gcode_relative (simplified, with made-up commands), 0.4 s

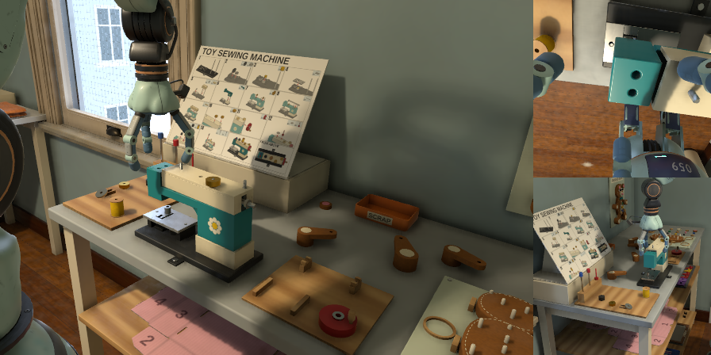R 385 192 165, 0 0 -100, -37 -93 0, 98, tips 0 -58 147, 47 29 147, -51 29 147. Base. Camera -125 -429 435, 76 53 -37, 58 -81 5

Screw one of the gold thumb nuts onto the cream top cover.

G91 G1 X-0.3 Y-2.6 Z12.9 A0.0 B0.0 C-3.3 S71.1
M100 (thumb) 0.0 15.8 0.2
M100 (index) -14.4 -8.6 0.3
M100 (middle) 12.7 -7.5 0.4
